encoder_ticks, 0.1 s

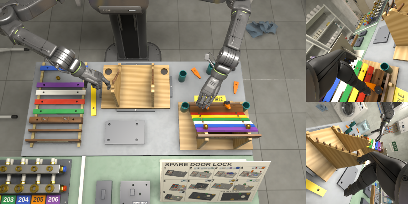R joints 102 49 -98 111 103 -50 -37, 494 -89 220, 29 -2 -96, 0 100 -3, 81, tips 12 -8 104, 20 89 104, 6 88 105, -8 34 56, -18 32 51. L joints 119 77 -119 99 105 -46 -19, 535 369 210, 10 0 -99, -82 56 -9, 81, tips 13 10 103, 18 -89 104, 3 -90 105, -11 -90 102, -24 -88 86. Torso joints 697. Base. Camera 931 145 1246, -34 1 -94, 0 100 0
3209,2610,935,3316,3225,1481,1628,81,12,-8,104,20,89,104,6,88,105,-8,34,56,-18,32,51,3397,2929,690,3173,3246,1520,1827,81,13,10,103,18,-89,104,3,-90,105,-11,-90,102,-24,-88,86,697,0,0,2048

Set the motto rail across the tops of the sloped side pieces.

3199,2620,935,3300,3227,1485,1617,60,12,7,105,20,78,105,6,76,105,-8,34,56,-18,33,50,3397,2929,690,3173,3246,1520,1827,81,13,10,103,18,-89,104,3,-90,105,-11,-90,102,-24,-88,86,697,0,0,2048
